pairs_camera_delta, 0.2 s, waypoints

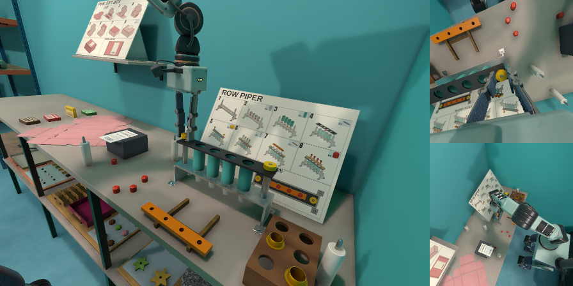R -86 -33 564, -8 92 39, -78 -30 55, 28. Base. Camera 1165, 8 -92 -39

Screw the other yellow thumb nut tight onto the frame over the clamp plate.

position x=+1 y=-1 z=+0 rotation rx=-1.1 ry=+16.5 rz=+7.2 grip=-10 | base forward=+0 left=+0 turn_left=+0.0
